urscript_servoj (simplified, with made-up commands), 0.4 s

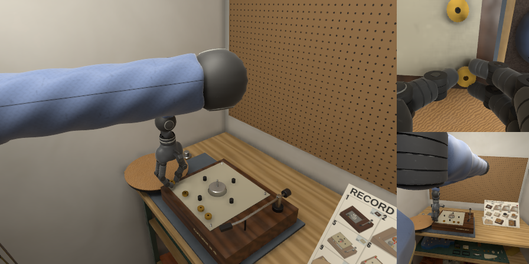R joints 93 39 -113 107 -68 -5 -7, 706 -206 126, 1 0 -100, -96 28 -1, 11, tips 0 -17 176, 15 16 178, -15 17 178. Torso joints 892. Base. Camera 121 -863 796, 67 58 -47, 63 -77 -5
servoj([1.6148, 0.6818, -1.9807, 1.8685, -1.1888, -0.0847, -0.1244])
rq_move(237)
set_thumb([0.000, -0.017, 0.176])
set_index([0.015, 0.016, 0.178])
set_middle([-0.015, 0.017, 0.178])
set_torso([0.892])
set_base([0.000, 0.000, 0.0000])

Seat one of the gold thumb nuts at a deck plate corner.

servoj([1.6006, 0.6788, -1.9838, 1.8597, -1.1801, -0.0951, -0.1304])
rq_move(255)
set_thumb([0.000, -0.004, 0.170])
set_index([0.015, 0.006, 0.174])
set_middle([-0.015, 0.007, 0.174])
set_base([0.000, 0.000, -0.0003])
